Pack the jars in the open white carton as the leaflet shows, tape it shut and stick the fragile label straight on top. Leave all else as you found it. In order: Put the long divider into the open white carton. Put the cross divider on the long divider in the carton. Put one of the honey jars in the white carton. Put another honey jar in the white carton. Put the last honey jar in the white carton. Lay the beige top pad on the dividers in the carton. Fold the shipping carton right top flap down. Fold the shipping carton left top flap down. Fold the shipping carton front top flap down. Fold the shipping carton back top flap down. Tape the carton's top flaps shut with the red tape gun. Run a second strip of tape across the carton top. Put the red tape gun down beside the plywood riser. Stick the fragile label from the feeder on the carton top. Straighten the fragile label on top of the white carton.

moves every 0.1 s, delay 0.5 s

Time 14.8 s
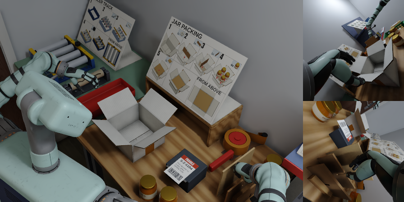C543 R582737410524594525436496577015t512526604i518553605m503553605e558683318 L438711498550586491415550515056t513495604i518427605m504426605e343711468

L498498499
hold
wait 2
R497508502
R495518504
R496520503
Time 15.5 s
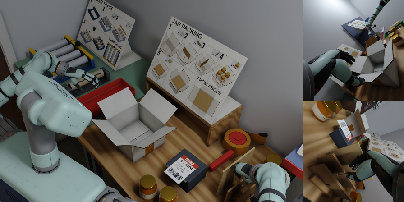C543 R582737410524594525436496577016t512525604i518554605m503553605e558683318 L438711498549587491415550515056t513495604i518427605m504426605e343711468

R498517501
R498516500
R499514499
R499508499
hold
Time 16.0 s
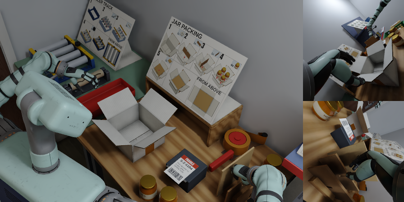C543 R580744411524594525436496577016t512525604i518554605m503553605e558687320 L438711498549587491415550515056t513495604i518427605m504426605e343711468

hold
hold
Rt500505500i500495500m500496500
hold
Ri500495500m500495500
